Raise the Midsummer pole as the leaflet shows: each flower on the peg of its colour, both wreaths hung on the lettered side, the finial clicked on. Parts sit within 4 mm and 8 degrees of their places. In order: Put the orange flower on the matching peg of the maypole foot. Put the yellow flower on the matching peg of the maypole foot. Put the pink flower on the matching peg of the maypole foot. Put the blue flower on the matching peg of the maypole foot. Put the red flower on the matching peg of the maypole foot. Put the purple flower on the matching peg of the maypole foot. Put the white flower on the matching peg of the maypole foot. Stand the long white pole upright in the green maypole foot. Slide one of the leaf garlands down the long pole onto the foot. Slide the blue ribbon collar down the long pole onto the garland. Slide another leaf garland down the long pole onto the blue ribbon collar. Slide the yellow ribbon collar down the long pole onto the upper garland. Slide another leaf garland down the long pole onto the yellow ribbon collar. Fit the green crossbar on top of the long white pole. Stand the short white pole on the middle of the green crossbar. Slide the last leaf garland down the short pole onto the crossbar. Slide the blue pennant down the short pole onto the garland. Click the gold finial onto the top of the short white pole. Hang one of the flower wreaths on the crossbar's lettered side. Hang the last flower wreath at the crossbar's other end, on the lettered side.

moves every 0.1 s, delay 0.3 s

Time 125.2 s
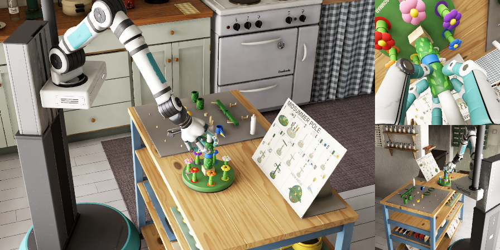C530 R517784689557580520576440525039t500475645i524493646m520521647r482522647l478493645e427658718

R494483499t500490501m502508500
R488482496t500496501l494498501
R478483492m500501500r500501500
R469485491501500501500i501499500
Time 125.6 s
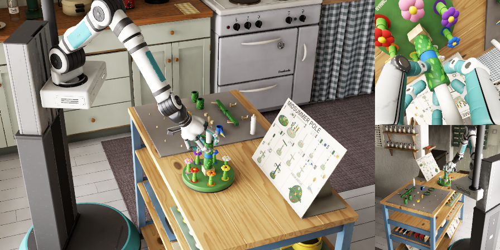C530 R516780689557580520575439525056t500464646i532490646m523528646r479528646l468490646e425655719

R466486498502499503500
R469488509503498507500
R478493526505497512500
R488497541506496516500
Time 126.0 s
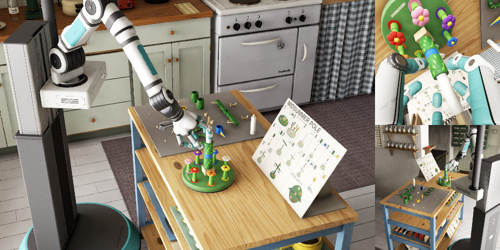C530 R506773686557580520576440525060t500462646i536489647m523531646r478531646l465489646e416648720

R493499549506495517500
R494500552506495517500
R493502553504496515500
R493504554502497512500
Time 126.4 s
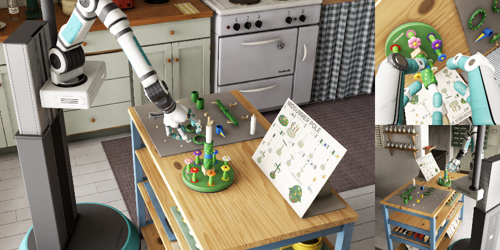C530 R497771699540587529585453524060t500462646i536488647m523531646r478531646l465489646e415645727

R494506555499499509500
R495507555497499506500
R494508555495499504500
R494509554494500503500
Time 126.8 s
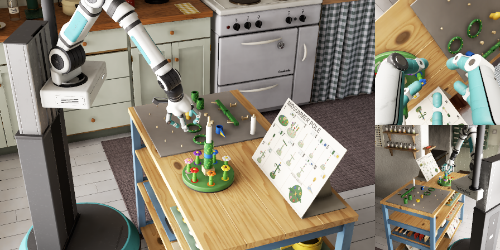C530 R495773723520591535592470526060t500462646i536488647m523531646r478531646l465489646e418643736

R495509554495500502500
R495509554495500502500
R495509553494500503500
R495509553494500503500
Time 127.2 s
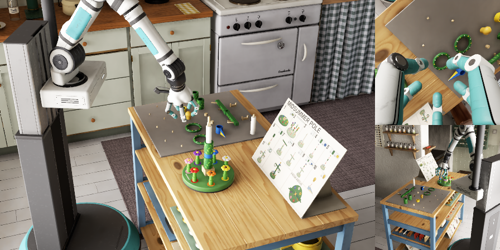C530 R494777747514595528593478529060t500462646i536488647m523531646r478531646l465489646e419641748

R495509554495500503500
R495509554495500503500
R495508553494500502500
R495509553494500502500
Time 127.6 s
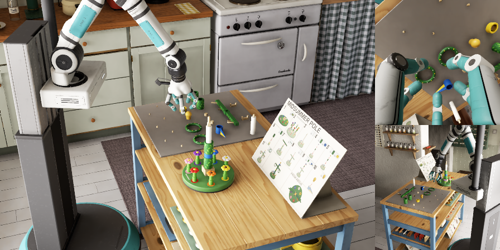C530 R493782772509598519594485530060t500462646i536488647m523531646r478531646l465489646e422642760

R495509553495500503500
R494509553495500503500
R494511552495500502500
R494516550496500502500
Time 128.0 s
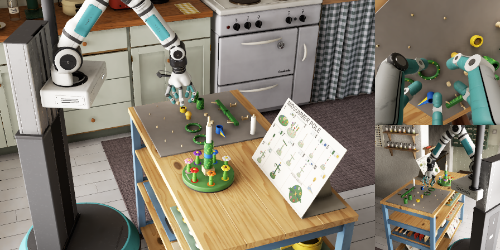C530 R491786796505599509595492532060t500462646i536488647m523531646r478531646l465489646e426646773

R494525543497500502500
R493531534498500501500
R494528521
R495521511
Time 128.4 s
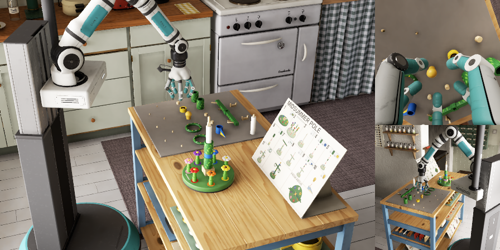C530 R490793819501600501595499532060t500462646i536488647m523531646r478531646l465489646e430655788

R497511504501500500500
hold
R499498499
hold
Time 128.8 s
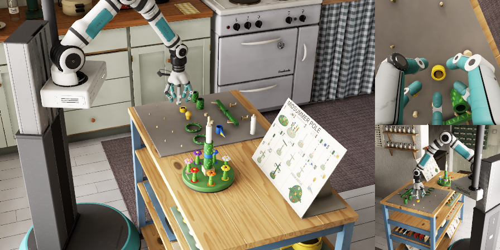C530 R488804827500600500595500532060t500462646i536488647m523531646r478531646l465489646e434662794

hold
hold
hold
R500499498
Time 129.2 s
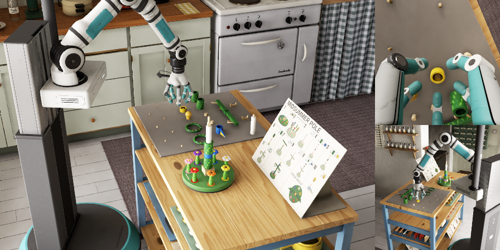C530 R488805827500600500595500532060t500462646i536488647m523531646r478531646l465489646e434662794

hold
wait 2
R503504498t500503500i496501500m498498500r502498500l503501500
R508510497t500506500i493502500m496495500r504495500l506502500
R510516497t500509500i490503500m494493500r506492500l509503500
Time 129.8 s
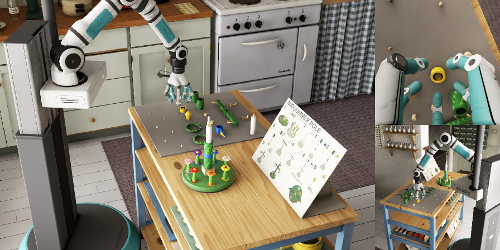C530 R488805827500600500595500532060t500462646i536488647m523531646r478531646l465489646e434662793

R509520496t500511500i489504500m493491500r506491500l511503500
R505518497t500510500i495502500m493491500r506492500l509503500
R501513499t500504500i494502500m497496500r503496500l505501500
R499506499t500503500m498497500r502497500l503501500
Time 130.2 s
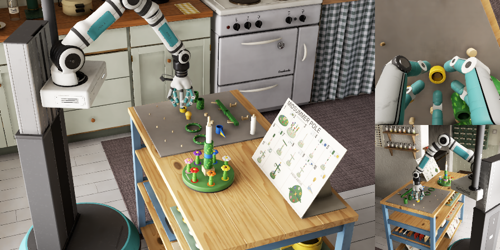C530 R493812826500600500595500532043t500471646i527491647m518524646r483524647l473491647e439668794

Rt500503499i493502498m497496498r503496498l505502498
R499499499t500508496i488504493m493490494r507490494l512504494
Rt500511494i483505490m490486491r510486491l516505491
Rt500510495i486505492m492489493r509488493l514504493
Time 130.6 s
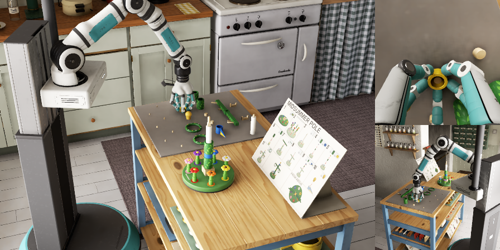C530 R493815826500600500595500532031t500477647i522493647m514519647r486519647l478493647e440671795

Ri486505492m491488493r509488492l515505492
Rt500510495i485505492m491488492r510487492
R499497499l516505492
R499488499
R499476499
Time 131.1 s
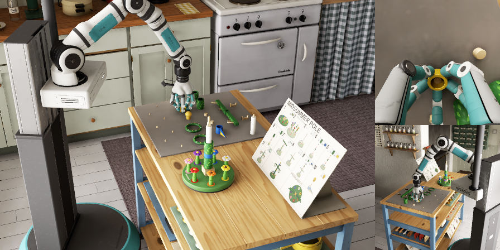C530 R493816826500600500595500532028t500478645i521494646m513518645r486518646l479493646e440671795

R499462496
R500453491
R503455478
R506461464
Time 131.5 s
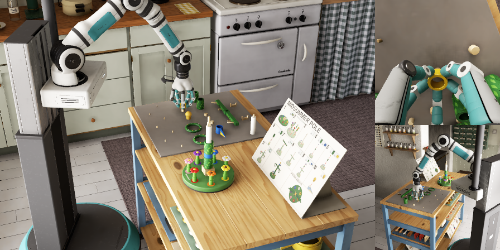C530 R493806825500600500595500532028t500478645i521494646m513518645r487518646l479493646e436664792

R507469455
R507474452
R507476451
R508476451
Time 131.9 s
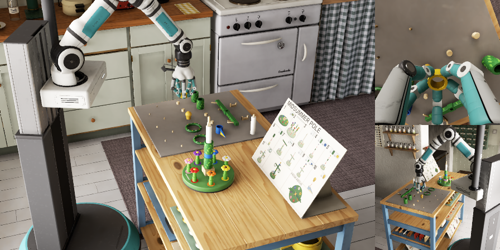C530 R495788811500600501595499532028t500478645i521494646m513518645r487518646l479493646e430652782

R508476451
R508476451
R507476451
R507475450
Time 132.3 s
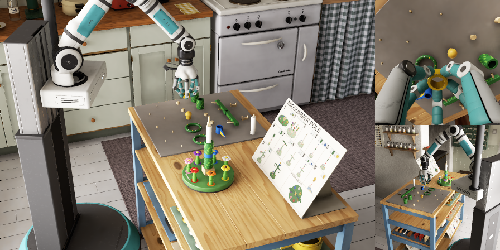C530 R498778790500600501595500532028t500478645i521494646m513518645r487518646l479493646e426646770

R507476450
R508476451t500511495i484504492m490488493r511488492l516505491
R508476451
R508476451
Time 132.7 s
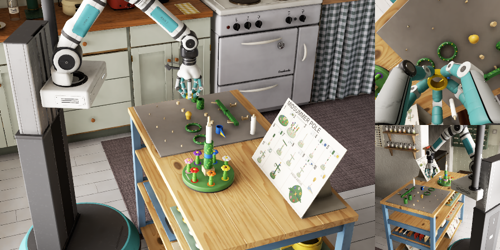C530 R501768768500600501595500532028t500478645i521494646m513518645r487518646l479493646e421642761

R508476451
R507476451
R507476450t500510495i485504492m490488492r510488492l515504492
R508476450
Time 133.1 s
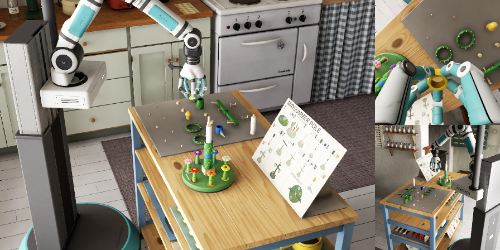C530 R504757746500600501595500532028t500478646i521493646m513518646r487518646l479494646e418640753

R509479450
R510482450t500509495i486504493m490489493l514503492
R512487449
R514493448
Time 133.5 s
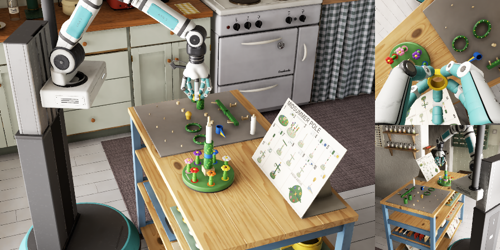C530 R508747724500600501595500532028t500478646i521493646m513518646r487518646l479494646e418641746

R515498449t500510495i485504492m490488492l515504492
R515501453
R512502464
R508501476
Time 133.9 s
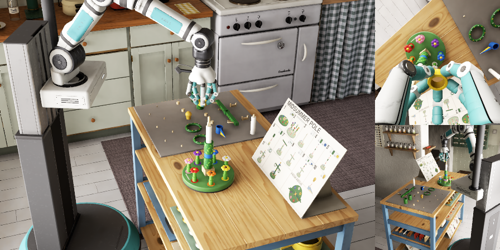C530 R513744701500600501595500532028t500478645i521493646m513518646r487518645l480493645e425647737

R503499488
R500499497
hold
hold
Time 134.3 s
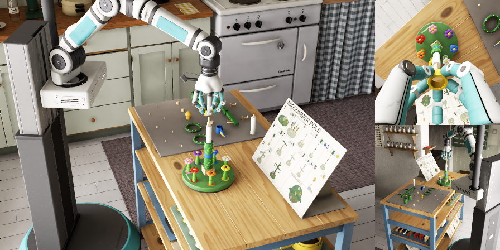C530 R517745689500600500595500532028t500478645i521493646m513518646r487518645l480493645e429652731

hold
hold
hold
R499499501
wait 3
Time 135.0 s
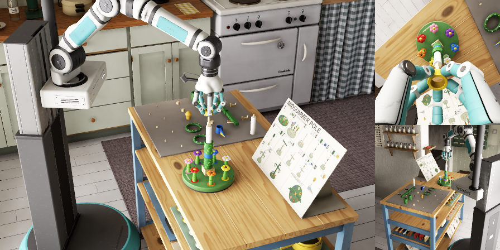C530 R517745689500600500595500532028t500478645i521493646m513518646r487518645l480493645e429652731

R498508500
R498518500
R499524499
R500525499
R499521499500500500500
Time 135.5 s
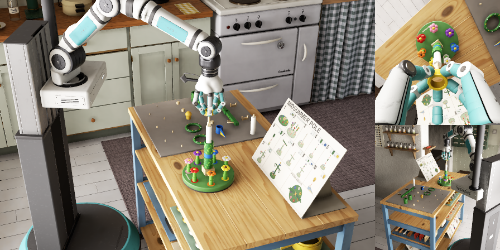C530 R517747689500600500595500532028t500478645i521493646m513518646r487518645l480493645e430653731

R499516500
R499515500
R499518500
R499523500
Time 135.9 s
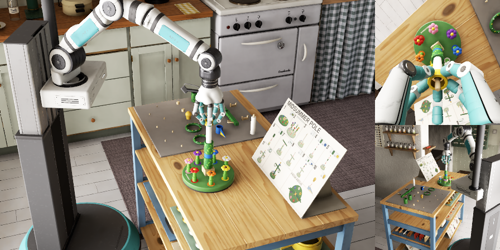C530 R517758689500600500595500532028t500478645i521493646m513518646r487518645l480493645e433656729

R499526500
R499523500
R498517500
R498509501
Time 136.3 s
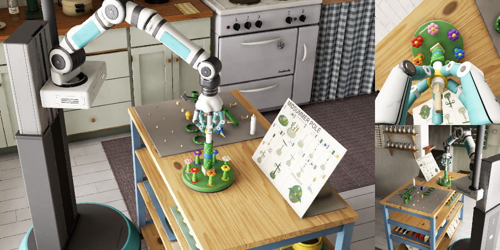C530 R518767689500600500595500532028t500478645i521493646m513518646r487518645l480493645e436660728

hold
R499499500
hold
Rt500508496i488504494m492491494r508491494l511503494
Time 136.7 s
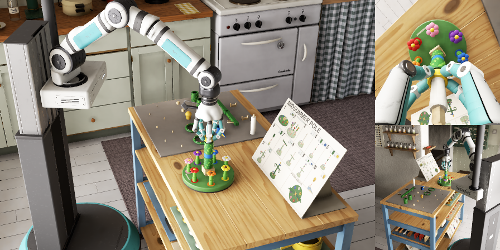C530 R517774689500600500595500532028t500478645i521493646m513518646r487518645l480493645e437662727

Rt500503499i496501498m497497498r503497498l504501498
R499500500t500499500i501500500m500501500r500501500l499500500
hold
Rt500499500m500501500r500501500
Rt500499500i501500500l499500500
R499498500t500497500i503499500m502502500r498502500l497499500
R499493500t500493500i508497500m504506500r495506500l493497500
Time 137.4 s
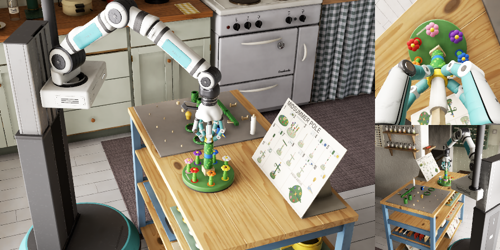C530 R517774689500600500595500532032t500476646i523493646m514520646r486520646l478493646e437662727

R499485500t500490500i511496500m506509500r493509500l490496500
R499474500t500489500i511496500m506509500r494509500l489496500
R499464501t500493501l492498501
R499453501t500496501r498503501
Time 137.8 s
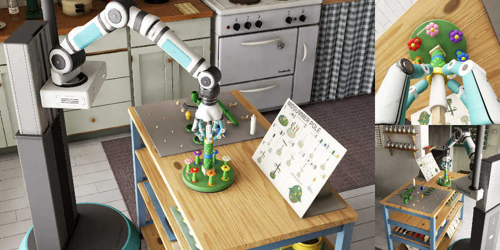C530 R517772689500600500595500532041t500472646i527491646m517523646r483523646l474491646e436660728

R498449503
R494455513
R489467526
R486484540
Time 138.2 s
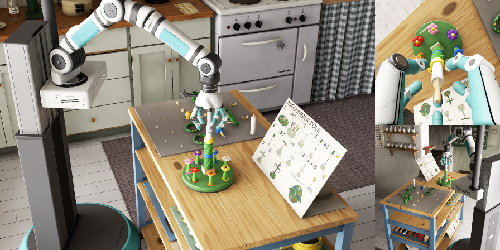C530 R517755689500600500595500532059t500462647i536488646m522530646r478530646l465489646e431654731

R485498549
R488507553
R492511553
R495514553
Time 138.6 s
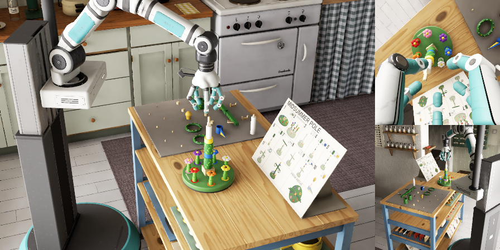C530 R513744703500600500595500532059t500462647i536488646m522531646r478531647l464489647e423645739

R496516552
R497517552
R498517552
R497516552
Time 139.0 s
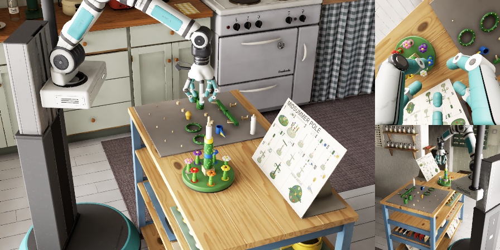C530 R511749727500600500595500532059t500462647i536488646m522531646r478531647l464489647e421642748

R497517552
R498516552
R498516551
R497516551
